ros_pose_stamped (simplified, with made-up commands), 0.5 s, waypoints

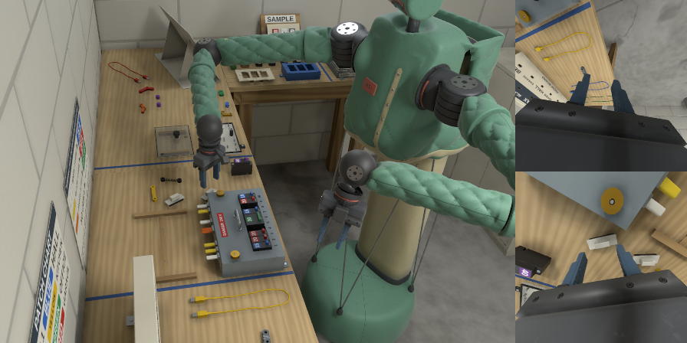R 694 -198 72, 0 0 -100, 95 30 0, 54. L 669 351 232, 30 5 -95, -57 81 -14, 39. Base. Camera 1388 973 1137, -49 -63 -60, -82 58 5
right_pose: {position: {x: 0.6942, y: -0.1983, z: 0.0716}, orientation: {x: 0.591, y: 0.807, z: 0.000, w: 0.000}}
right_gripper: {position: 0.0541}
left_pose: {position: {x: 0.6689, y: 0.3514, z: 0.2322}, orientation: {x: -0.307, y: 0.939, z: -0.022, w: 0.153}}
left_gripper: {position: 0.0391}
base: {forward: 0.0000, left: 0.0000, turn_left: 0.000}

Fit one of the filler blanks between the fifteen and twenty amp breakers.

right_pose: {position: {x: 0.6955, y: -0.1964, z: 0.0502}, orientation: {x: 0.591, y: 0.807, z: 0.000, w: 0.000}}
left_pose: {position: {x: 0.6687, y: 0.3509, z: 0.2324}, orientation: {x: -0.307, y: 0.939, z: -0.022, w: 0.153}}
